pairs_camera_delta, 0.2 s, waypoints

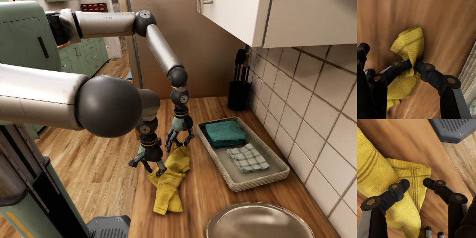R -97 208 755, 4 83 55, -85 -27 46, 21, tips 0 -20 145, 23 103 129, 0 18 147, -23 101 131. L 26 112 876, 8 87 49, 97 -18 15, 0, tips 0 5 144, 23 -78 145, 0 -12 146, -23 -78 145. Base. Camera 1524, -4 -83 -55

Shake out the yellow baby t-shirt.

R: position x=+1 y=+3 z=+2 rotation rx=+0.0 ry=+0.1 rz=-0.1 grip=+1 thumb thumb_x=+0 thumb_y=+0 thumb_z=+0 index index_x=+0 index_y=-1 index_z=+1 middle middle_x=+0 middle_y=+0 middle_z=+0 ring ring_x=+0 ring_y=+2 ring_z=-2 | L: position x=+0 y=+0 z=+0 thumb thumb_x=+0 thumb_y=-14 thumb_z=-8 index index_x=+0 index_y=+0 index_z=+0 middle middle_x=+0 middle_y=+23 middle_z=-10 ring ring_x=+0 ring_y=+0 ring_z=+0 | base forward=+0 left=+0 turn_left=+0.0
